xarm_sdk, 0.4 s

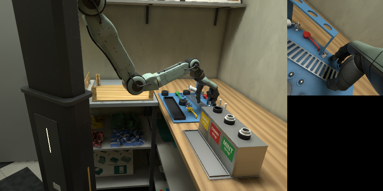R 600 -401 72, 2 -2 -100, 67 -74 2, 66, tips 19 14 149, 31 98 150, 8 99 150, -13 48 80. Base. Camera -560 -613 533, 81 45 -37, 49 -87 3
arm.set_servo_cartesian([600.3, -400.8, 71.7, 178.7, 0.0, 42.3])
arm.set_gripper_position(484)
arm.move_thumb(19.0, 13.8, 148.6)
arm.move_index(30.7, 98.4, 150.1)
arm.move_middle(7.9, 98.5, 149.9)
arm.move_ring(-13.1, 48.1, 79.6)
base.move(0.0, 0.0, 0.0)

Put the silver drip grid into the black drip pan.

arm.set_servo_cartesian([600.7, -402.3, 37.5, 178.7, 0.0, 41.8])
arm.move_thumb(19.0, 13.7, 148.6)
arm.move_index(30.7, 98.3, 150.0)
arm.move_middle(7.8, 98.6, 149.8)
arm.move_ring(-13.1, 48.1, 79.7)
